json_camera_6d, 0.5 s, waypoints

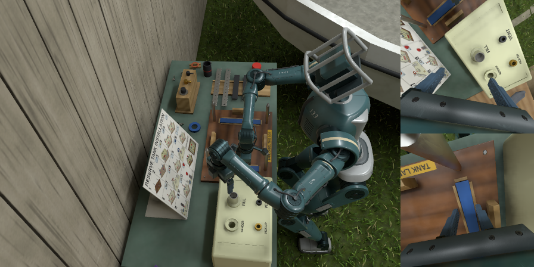R 213 143 1844, 8 63 78, -12 78 -62, 39. L 82 187 1544, 7 62 78, 59 60 -54, 101. Base. Camera 1593, -8 -62 -78
{"right": {"position": [0.213, 0.143, 1.844], "rotation": [0.989, 0.050, -0.137, -0.124, 0.777, -0.616], "gripper": 0.039}, "left": {"position": [0.082, 0.187, 1.544], "rotation": [0.803, -0.500, 0.325, 0.592, 0.600, -0.538], "gripper": 0.101}, "base": [0.000, 0.000, 0.000]}

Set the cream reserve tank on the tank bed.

{"right": {"position": [0.209, 0.046, 1.836], "rotation": [0.965, 0.150, -0.213, -0.250, 0.766, -0.593], "gripper": 0.039}, "left": {"position": [0.134, 0.228, 1.585], "rotation": [0.839, -0.461, 0.288, 0.538, 0.632, -0.557], "gripper": 0.070}, "base": [0.000, 0.000, 0.000]}
